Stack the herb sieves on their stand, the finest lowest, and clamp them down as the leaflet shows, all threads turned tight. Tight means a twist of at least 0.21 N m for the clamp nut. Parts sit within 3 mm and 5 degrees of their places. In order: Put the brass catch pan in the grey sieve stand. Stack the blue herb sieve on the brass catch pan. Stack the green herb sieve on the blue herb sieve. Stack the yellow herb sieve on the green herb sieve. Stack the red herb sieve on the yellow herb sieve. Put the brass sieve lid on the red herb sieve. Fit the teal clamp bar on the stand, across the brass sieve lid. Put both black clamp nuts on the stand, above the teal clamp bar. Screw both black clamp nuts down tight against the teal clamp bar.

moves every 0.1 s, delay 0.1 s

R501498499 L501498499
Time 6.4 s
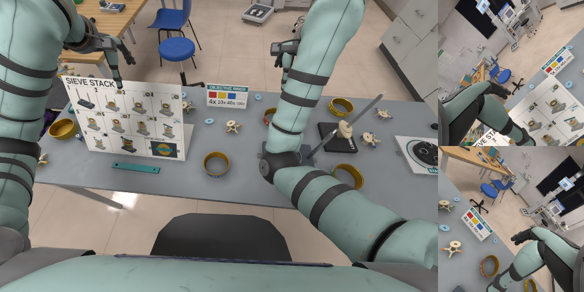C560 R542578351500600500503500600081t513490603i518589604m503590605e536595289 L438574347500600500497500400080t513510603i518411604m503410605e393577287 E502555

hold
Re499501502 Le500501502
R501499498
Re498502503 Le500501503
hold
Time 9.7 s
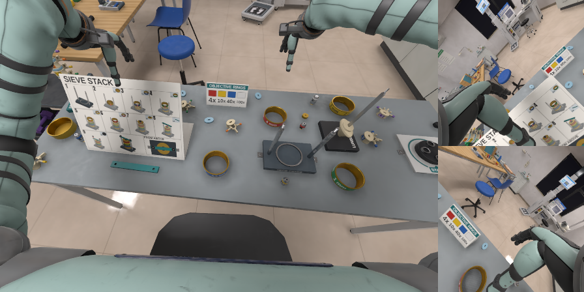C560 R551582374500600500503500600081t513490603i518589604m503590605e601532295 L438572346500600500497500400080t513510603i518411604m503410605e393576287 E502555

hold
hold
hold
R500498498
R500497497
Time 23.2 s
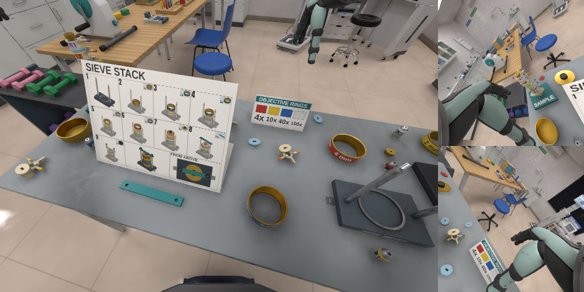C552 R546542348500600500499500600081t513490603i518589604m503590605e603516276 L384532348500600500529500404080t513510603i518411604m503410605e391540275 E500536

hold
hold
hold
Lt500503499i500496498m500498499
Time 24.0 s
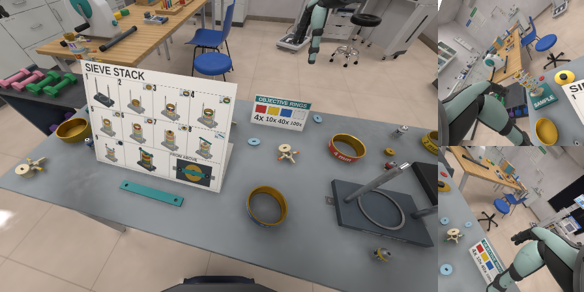C552 R546542348500600500499500600081t513490603i518589604m503590605e602516276 L384531348500600500529500404080t512525595i518397597m503399598e390540275 E500536

Lt500506494i500492492m500491493
Li500496496
Lt501501499
L501500498t501498502i500503502m500502502
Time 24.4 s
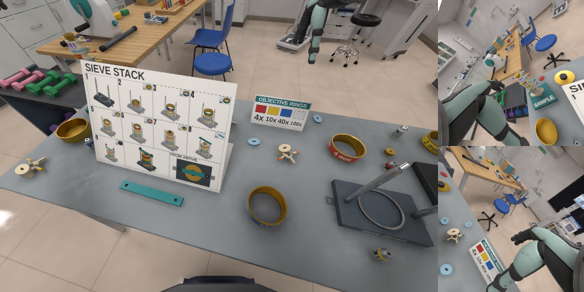C552 R546542348500600500499500600081t513490603i518589604m503590605e602516276 L384531348500600500529500404080t512531589i518390590m503390591e390540275 E500536

L498508499500501500500i500504503m500502501
L495519500500502500500t500490507i500510505m500505502
L492532501500504500500t500499501i500502501m500501500
L489542502500505500500t500492505i500506503m500504502
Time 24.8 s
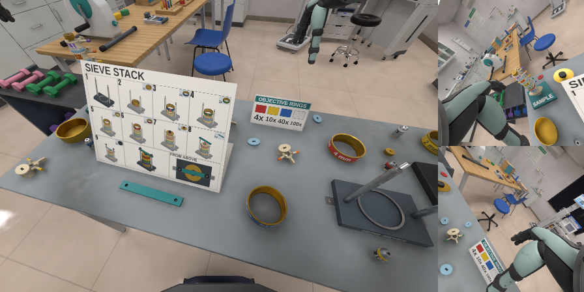C552 R546542348500600500499500600081t513490603i518589604m503590605e602516276 L383538349500600500527500404080t513525594i518397594m503394593e388543274 E500536

L488547503500505500500t500504498i500496498m500499500
L487549503500505500500
L487550503501505500500t500505497
L488550503501506500500m500499500
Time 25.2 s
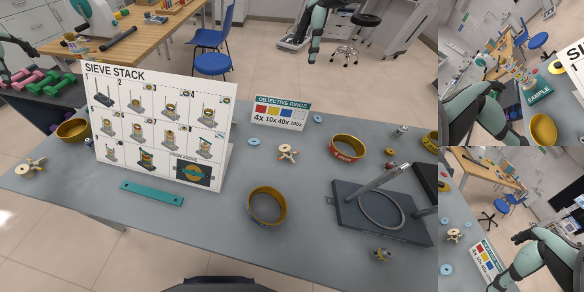C552 R546542348500600500499500600081t513490603i518589604m503590605e602516276 L377560351500600500519500402080t513527593i518394593m503393593e384556268 E500536

L488551503500506500500
L487551503500505500500e504527497
L488550503500505500500
L489549503500506500500
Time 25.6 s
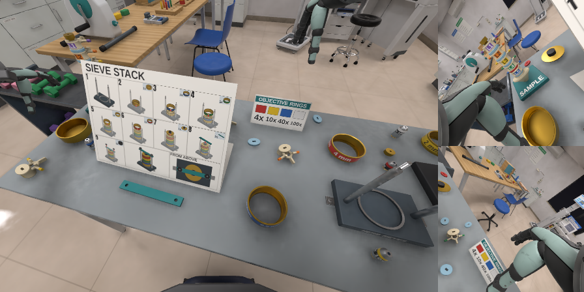C552 R546542348500600500499500600081t513490603i518589604m503590605e602516276 L370586353500600500509500400080t513528592i518393592m503392593e384572264 E500536

L490544503500505500500
L492537502500504501500
L496527500500503501500
L500516499
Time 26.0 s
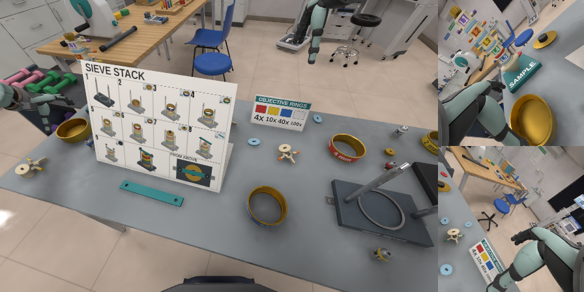C552 R546542348500600500499500600081t513490603i518589604m503590605e602516276 L366604354500600500502500400080t513528592i518393592m503392593e386578263 E500536

L501506499
L501500498
hold
hold
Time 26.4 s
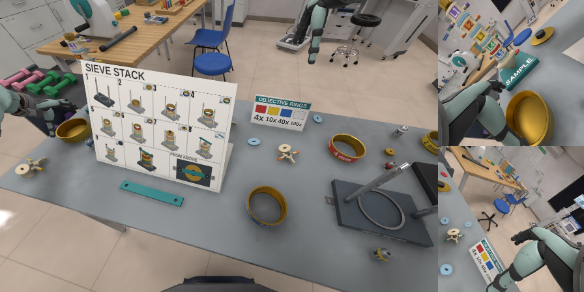C552 R546542348500600500499500600081t513490603i518589604m503590605e602516276 L366606354500600500502500400080t513528592i518393592m503392593e386579263 E500536

hold
hold
hold
L501497499
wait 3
L501503499
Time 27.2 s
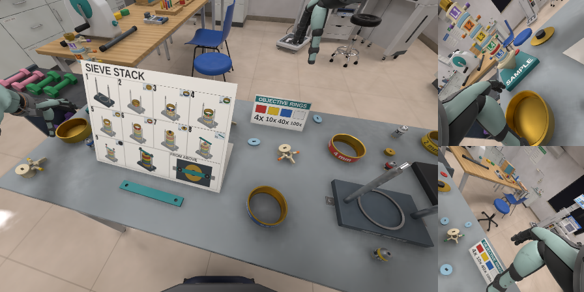C552 R546542348500600500499500600081t513490603i518589604m503590605e602516276 L366606354500600500502500400080t513528592i518393592m503392593e386579263 E500536

L501508499
L501512498501501500500
L501514498
L501512498
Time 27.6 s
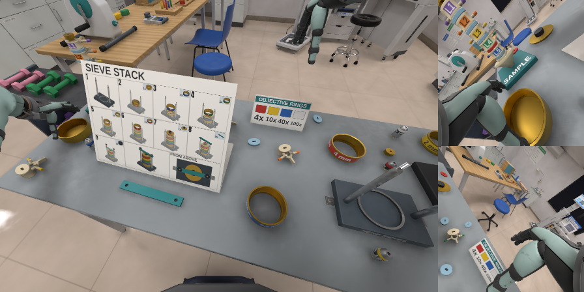C552 R546542348500600500499500600081t513490603i518589604m503590605e602516276 L366611354500600500501500400080t513528592i518393592m503392593e387581262 E500536

L501507499
hold
hold
hold
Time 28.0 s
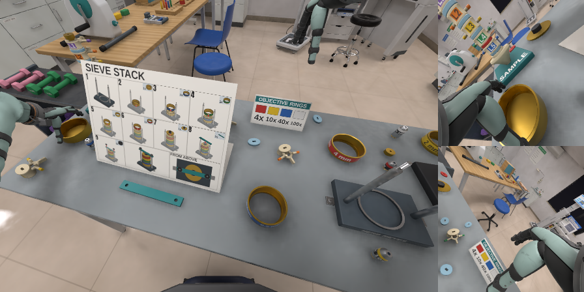C552 R546542348500600500499500600081t513490603i518589604m503590605e602516276 L366614354500600500501500400080t513528592i518393592m503392593e387582262 E500536

L501498498
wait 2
Lt500497502i500502502m500503502
Lt500495504i500504504m500505504
Li500505504m500505504
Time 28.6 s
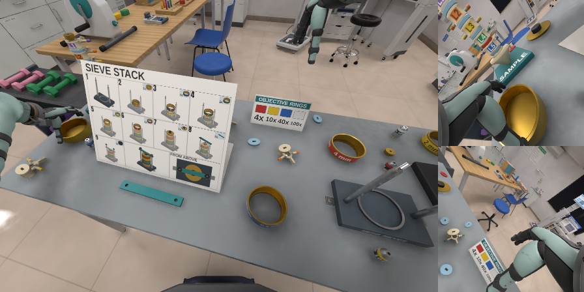C552 R546542348500600500499500600081t513490603i518589604m503590605e602516276 L366614354500600500501500400080t513526594i518395594m503395595e387582262 E500536

Lt500497502i500506505m500505504
Lt500498501i500507505m500505504
Lt500498501i500508505m500505504
Lt500498501i500510505m500506503
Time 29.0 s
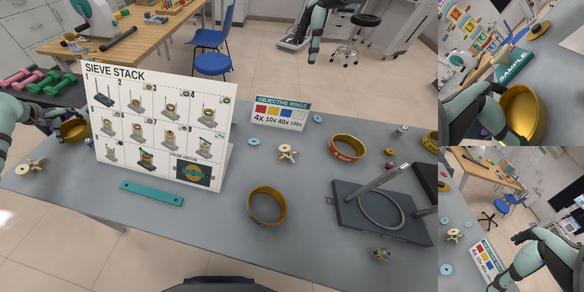C552 R546542348500600500499500600081t513490603i518589604m503590605e602516276 L367614354500600500501500400080t513522597i518402600m503401600e387582262 E500536

Lt500497502i500503501m500506503
Lt500497502i500501500m500506503
Lt500500501
Lt500501499m500505502
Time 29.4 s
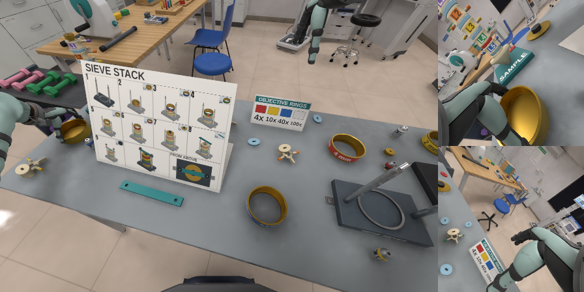C552 R546542348500600500499500600081t513490603i518589604m503590605e602516277 L366614354500600500501500400080t513520598i518405601m503407604e387582262 E500536

Lt500497501i500503501m500501500
Lt500489504i500507503m500502500
Lt500484505i500510503m500504500
Lt500485505i500510503m500506501
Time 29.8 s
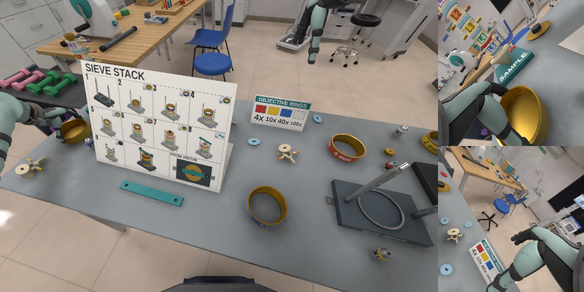C552 R546542348500600500499500600081t513490603i518589604m503590605e602516277 L366614354500600500501500400080t513517600i518407602m503407604e387582262 E500536

Lt499486504i500512503m500508501
Li500513504
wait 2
L501494499
L501488499
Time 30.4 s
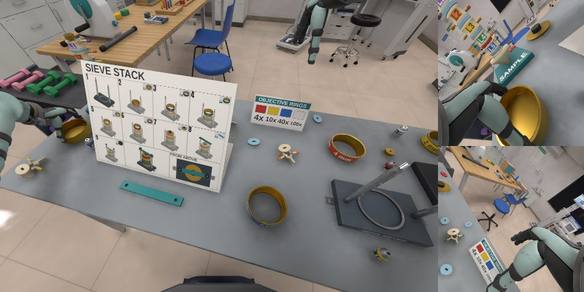C552 R546542348500600500499500600081t513490603i518589604m503590605e602516277 L366614354500600500501500400080t513516600i518407602m503407604e387582262 E500536

L503479496
L506471490
L513468478
L520471467t499489503i499513504m500509502
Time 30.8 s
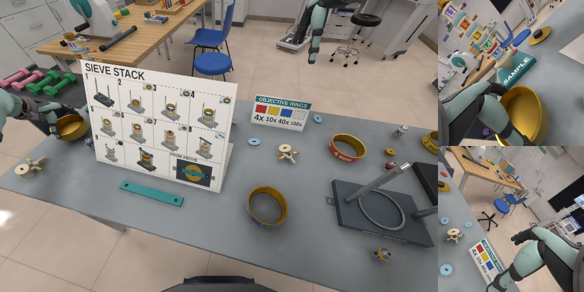C552 R546542348500600500499500600081t513490603i518589604m503590605e602516276 L368606352500600500501500400080t513516600i518406602m503407604e385580260 E500536

L524476461
L526479459
L526480459e487498471
L526480460499500499500e488496473
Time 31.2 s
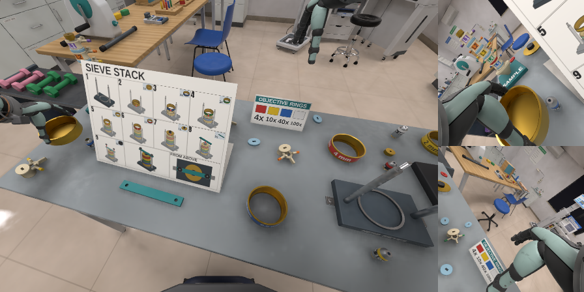C552 R546542348500600500499500600081t513490603i518589604m503590605e602516277 L377596337499600501502501400080t513517600i518407602m503407604e377581245 E500536

L526481460e488491473
L525481460e489489474
L522482463
L520485468
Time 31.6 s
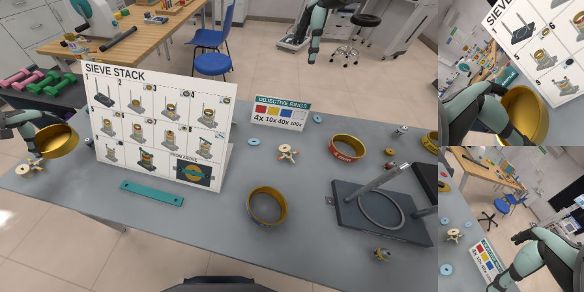C552 R546543348500600500499500600081t513490603i518589604m503590605e602516277 L390588318499600501502501400080t513517600i518407602m503407604e371576230 E500536

L515488477
L509492486
L505495493
hold
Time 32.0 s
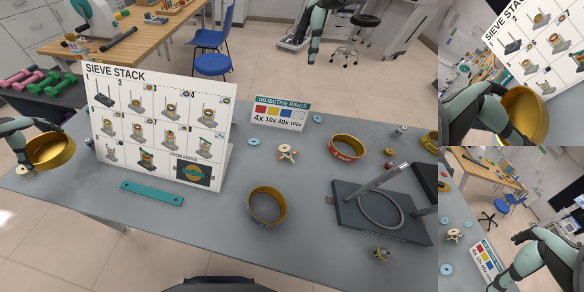C552 R546543348500600500499500600081t513490603i518589604m503590605e602516277 L395584310500600501502501400080t513517600i518407602m503407604e369574226 E500536

hold
hold
Lt498490503i500514504
hold
B497496498
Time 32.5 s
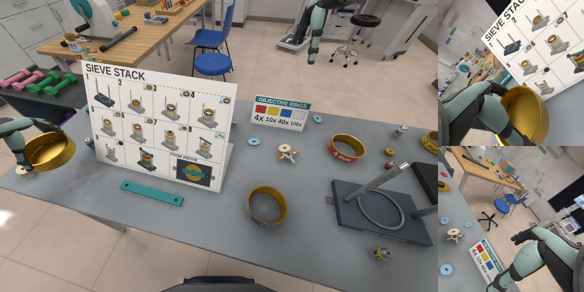C552 R546543348500600500499500600081t513490603i518589604m503590605e602516277 L395584310500600500502500400080t513517600i518407602m503408604e369573225 E500536

B492488494
L503496497 B486479490
B480471486
B475464482
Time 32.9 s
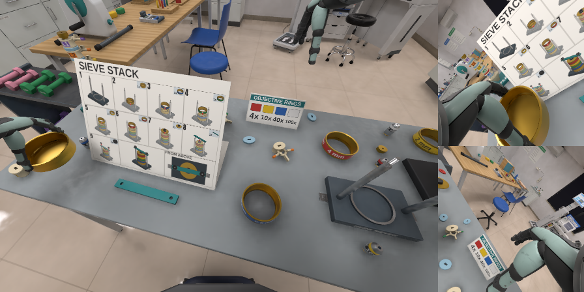C553 R547542348501600500499500600081t513490603i518589604m503590605e607516273 L396584309500600500502500400080t513517600i518407602m503408604e373573224 E500536

B471458479
B468454477
B465450475
B463447474
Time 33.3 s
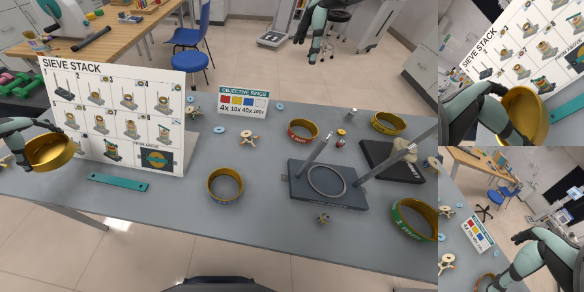C552 R547543348500600500499500600081t513490603i518589604m503590605e603516276 L396584309500600500502500400080t513517600i518407602m503408604e369573225 E500536

B462446473
B462446473
B463448474
B466451476
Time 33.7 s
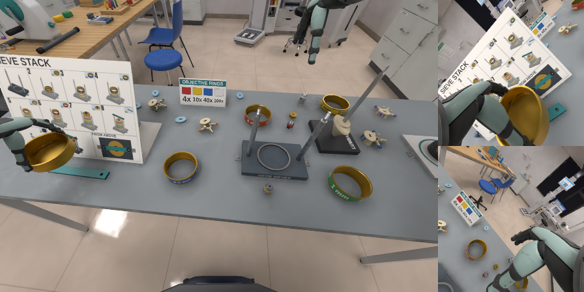C552 R546543348500600500499500600081t513490603i518589604m503590605e605516274 L395584309500600500502500400080t513517600i518407602m503408604e372573225 E500536

B469455478
Lt500490503i499513504 B472460480
B477467484
B483474487
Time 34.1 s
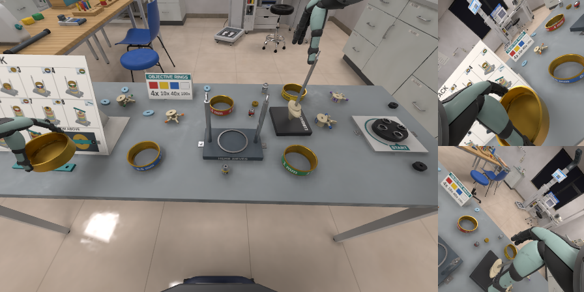C552 R546543348500600500499500600081t513490603i518589604m503590605e601516277 L395584310500600500502500400080t513517600i518407602m503408604e368573226 E500536

B488482491
B493491495
hold
hold
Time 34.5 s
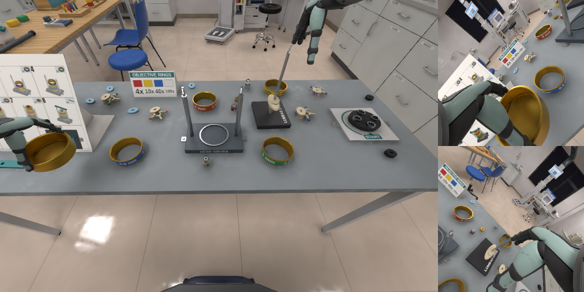C552 R546543349500600500499500600081t513490603i518589604m503590605e601516278 L395584310500600500502500400080t513518600i518407602m503408604e368573226 E500536

hold
hold
hold
hold
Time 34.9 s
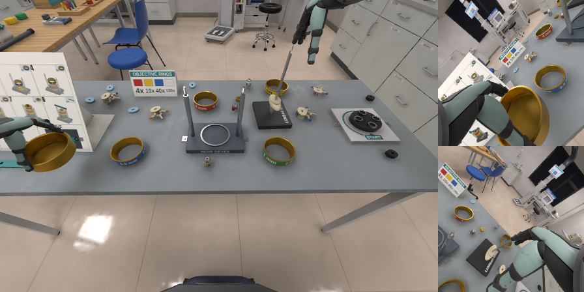C552 R546543348500600500499500600081t513490603i518589604m503590605e603516277 L395584310500600500502500400080t513518600i518407602m503408604e370573225 E500536

hold
hold
Lt498490502m501508501
Rt500497499i500504498m500501499
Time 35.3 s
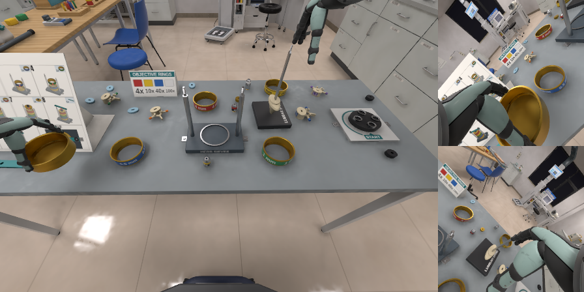C552 R546543348500600500499500600081t513490603i518589604m503590605e602516277 L395584310500600500502500400080t513518600i518407602m503408604e369573225 E500536

Rt500490495i500511494m500507496
Rt500484490i500517489m500515491
Rt499484488i500518488m500517489 Li499515504m501509502
Rt499489490i500514489m500513490
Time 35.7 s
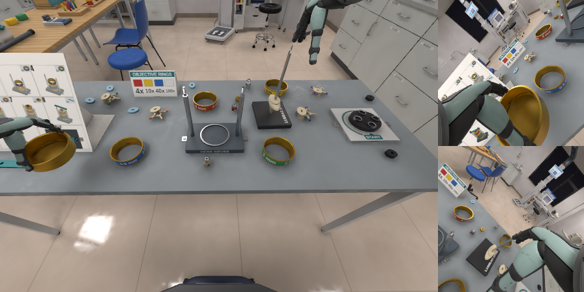C552 R546543348500600500499500600081t513477597i518600599m503600599e602516277 L395584310500600500502500400080t513517600i518407602m504408604e369573225 E500536

Rt499494494i500510491m500508493
Rt501497497i500506493m500504497
hold
hold
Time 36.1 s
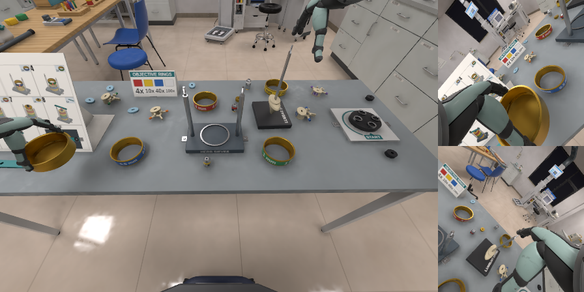C552 R546543348500600500499500600081t512469589i517610592m503610591e602516277 L395584310500600500502500400080t513517600i518407602m504408605e369573225 E500536

R501507496t500502502i500496502m500497502 L510500500
R502517493t500503503i500493505m500498501 L521502502500501500500
R503528491t500512508i500487508m500495502 L532504505500502500500
R504536490t500502502i500499501m500499501 L541506506500503499500e503497522
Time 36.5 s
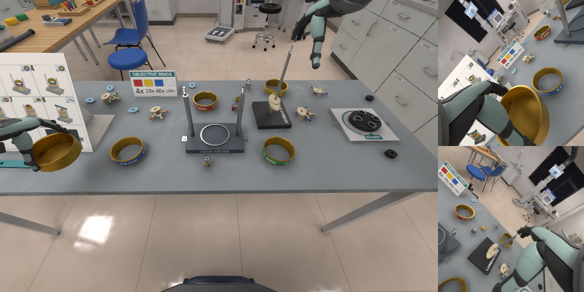C552 R547548347500600501499499600081t513471591i517606593m503609592e605519276 L401585311500600500501500400080t513517600i518407602m504408605e369571229 E500536

R504541488t500509506i500495503m500495503 L547507507500503499500e506500529
R503542487t500496498i500505497m500500501 L549508507500503499500e509500534
R503543487m500501500 L550506506500503499500e512503536
R503544487t500494496 L551505504500504499500e516506539
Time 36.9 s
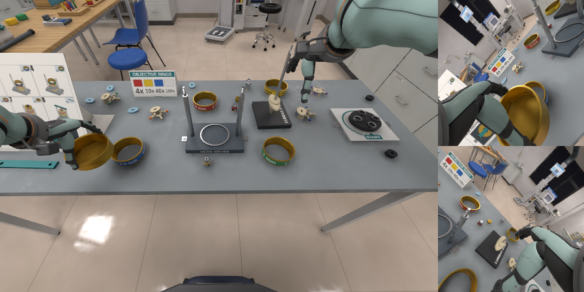C552 R548567342500600501499499600081t513476595i518604594m503606594e610525274 L421590314500600499496499400080t513517600i518407602m504408605e372571242 E500536

R503543487 L551503503500504499500e520508541
R503543487 L551501502500503499500e524509541
R503543487 L552498501500503499500e528507542
R503542488 L552496499500503499500
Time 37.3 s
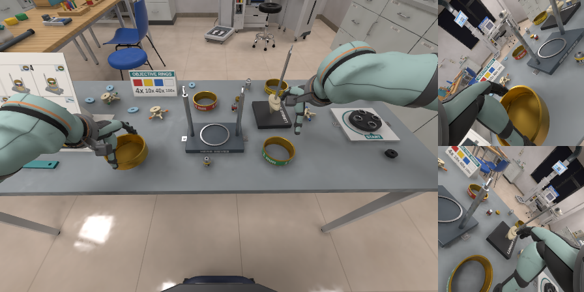C552 R549587337500600501499499600081t513472592i518607593m503607594e613533274 L444592316501600499492499400080t513517600i518407602m504408605e382573261 E500536

R502539490 L551495497500503499500
R501532492 L550494497500504499500
R501523494 L550495498500504499500e539503533
R501514497 L550496502500503498500e542505530
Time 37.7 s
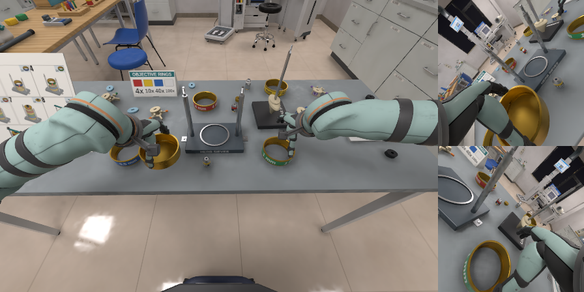C552 R549604333500600500499500600081t513472592i518607593m503607594e614541275 L466591316501600499487499401080t513517600i518407602m504408605e397573277 E500536

R500506498 L548499510500503498500e543506526
L543502518500503499500e542510520
L535506529500503499500
L526510537500503499500
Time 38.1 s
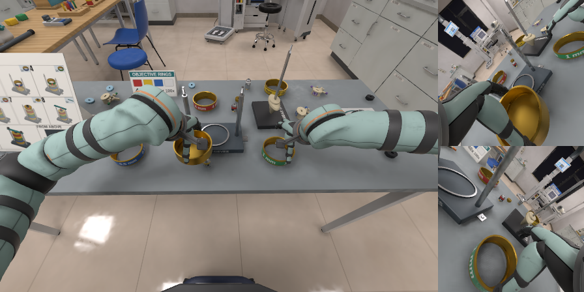C552 R549607332500600500499500600081t513472592i518607593m503607594e614542275 L486592323502600498482498402080t513517600i518407602m504408605e415575287 E500536

L517513542501503499500
L511514544501503498500
L508515540501503498500
L506514534501503499500
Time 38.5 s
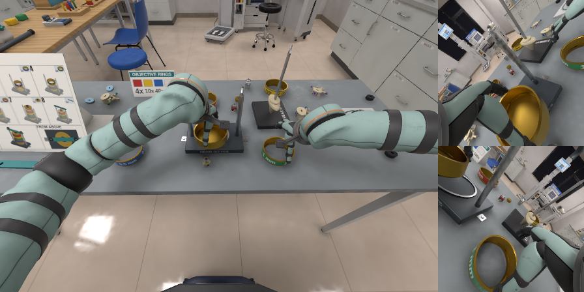C552 R549607332500600500499500600081t513472592i518607593m503607594e614542275 L495598341503600497478498403080t513517600i518407602m504408605e425579289 E500536

L502513521
L499510510
L498505504i500516504m500509501
hold
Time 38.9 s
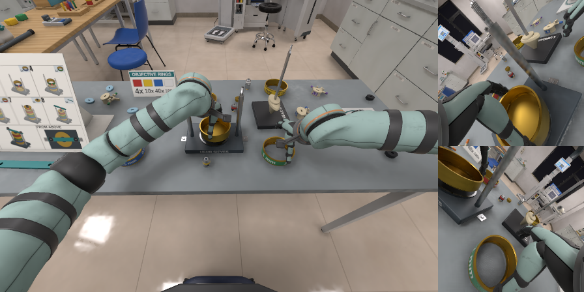C552 R549607332500600500499500600081t513472592i518607593m503607594e614542275 L496604350503600497476498403080t513517600i518407602m504408605e428580289 E500536

hold
R500499499
hold
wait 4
R499498499 L498498499
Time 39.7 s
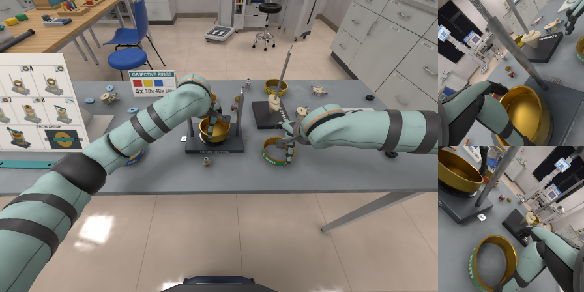C552 R550607332500600500499500600081t513472592i518607593m503607594e614542275 L496604350503600498476499403080t513517600i518408602m504408605e428580289 E500536

hold
hold
hold
R498503499 L498502498501500500500
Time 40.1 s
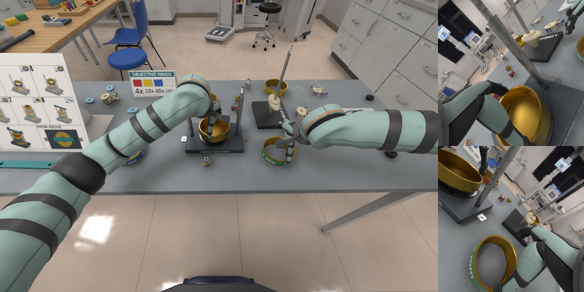C552 R550607332500600500499500600081t513472592i518607593m503607594e614542275 L496604350503600498476499403080t513517600i518408602m504408605e428580289 E500536

R497508500 L497505499503500500500
R497513500499500500500 L498506499
R498514500 L499506499501500500500
R499511499 L500505499
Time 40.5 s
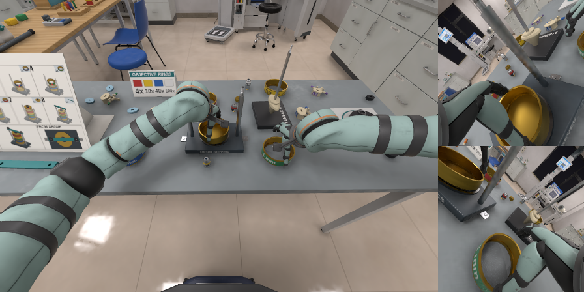C552 R549613333500600499499501600081t513472592i518607593m503607594e613545276 L495607350503600501476501403080t514517600i519407602m504408605e427583288 E500536

R499507499 L499503498
R499502499 L498502499
hold
hold
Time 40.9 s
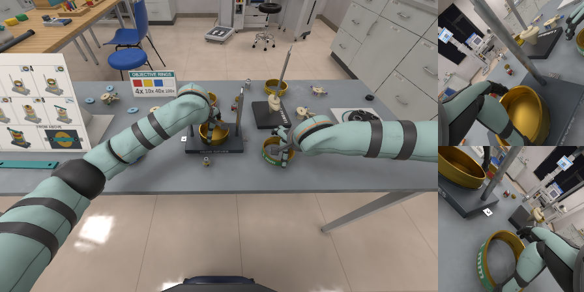C552 R548615333500600499499501600081t513472592i518607593m503607594e612546277 L495609350503600500476501403080t514517600i519408602m504408605e427583288 E500536

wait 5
R499498500
hold
hold
hold
Rt500505504i500495504m500495504 L499499499t499495502i499508503m500505501
L499498499t501500500i500500501m500500501
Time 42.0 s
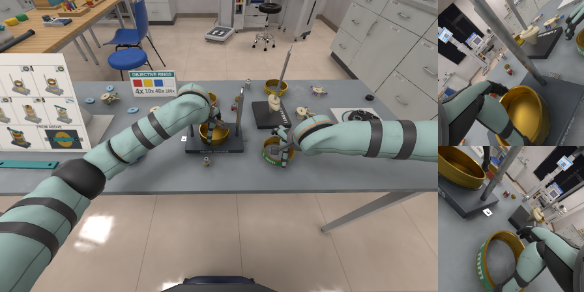C552 R548615333500600499499501600081t513472593i518606593m503606595e612546277 L495609350503600500476501403080t514517600i518407602m504408605e427583288 E500536

Rt500504503i500495504m500495504 Lt500501499i500499499m500499499
Rt500502501i500494504m500495504 L499497499t499501499i500500499m500499499
Rt500502501i500494504m500494504 Lt498502499i500499499m500498498
Rt500502501i500494503m500494503 L499496499t499502499i500497498m500497498
